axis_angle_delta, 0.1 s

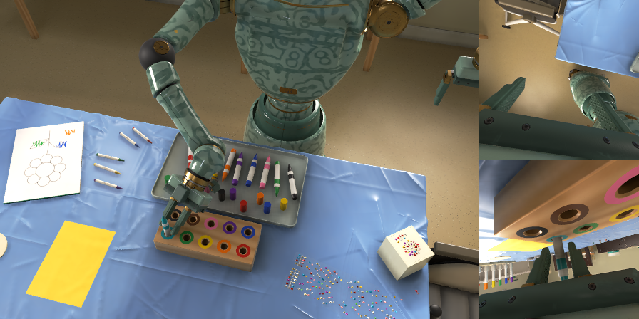R 736 -213 77, 72 -34 -60, 43 90 0, 30. L 363 440 304, 0 0 -100, 0 -100 0, 110. Base. Camera 1195 73 1046, -58 -13 -80, -23 97 1

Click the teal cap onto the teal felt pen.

right position: 0.0 0.0 0.0
left position: 0.0 0.0 0.0
base: 0.0 0.0 0.0
